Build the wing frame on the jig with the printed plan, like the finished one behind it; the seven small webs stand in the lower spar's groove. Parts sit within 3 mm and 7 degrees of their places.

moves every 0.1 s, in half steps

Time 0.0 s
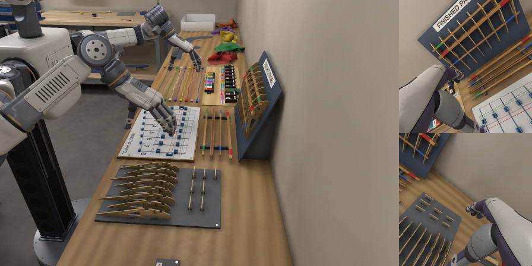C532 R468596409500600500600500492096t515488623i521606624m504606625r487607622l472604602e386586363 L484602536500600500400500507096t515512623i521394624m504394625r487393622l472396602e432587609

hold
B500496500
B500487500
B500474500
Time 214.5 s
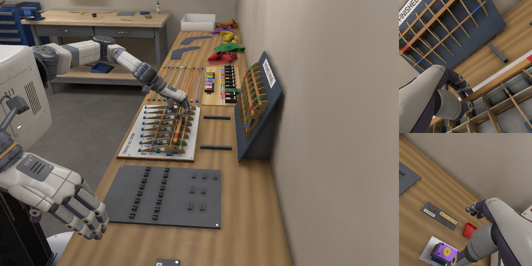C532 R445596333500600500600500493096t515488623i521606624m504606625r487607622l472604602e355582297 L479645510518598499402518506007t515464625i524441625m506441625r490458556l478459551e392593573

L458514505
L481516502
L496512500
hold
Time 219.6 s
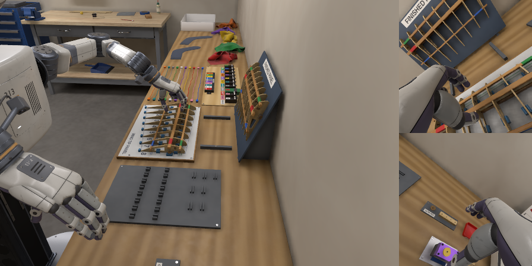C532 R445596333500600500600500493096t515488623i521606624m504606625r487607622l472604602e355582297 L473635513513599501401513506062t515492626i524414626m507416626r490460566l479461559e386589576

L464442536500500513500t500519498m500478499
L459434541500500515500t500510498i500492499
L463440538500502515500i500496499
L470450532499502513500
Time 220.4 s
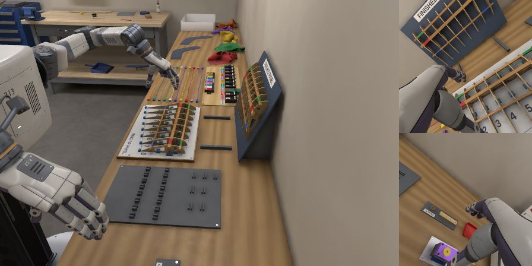C532 R445596333500600500600500493096t515488623i521606624m504606625r487607622l472604602e355582297 L462617524500600500400500507096t515512623i523394624m507394625r490460566l479461559e374583579

hold
hold
hold
hold
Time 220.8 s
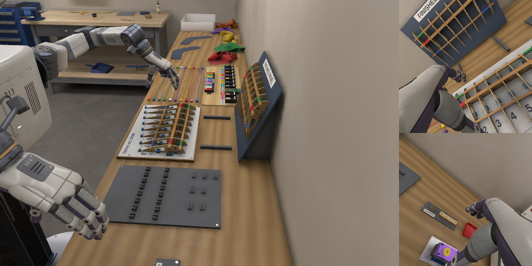C532 R445596333500600500600500493096t515488623i521606624m504606625r487607622l472604602e355582297 L462617524500600500400500507096t515512623i523394624m507394625r490460566l479461559e374583579

hold
hold
hold
hold
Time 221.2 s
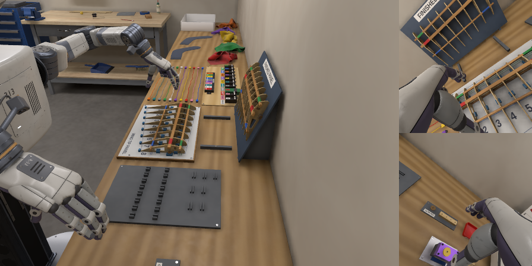C532 R445596333500600500600500493096t515488623i521606624m504606625r487607622l472604602e355582297 L462617524500600500400500507096t515512623i523394624m507394625r490460566l479461559e374583579

done
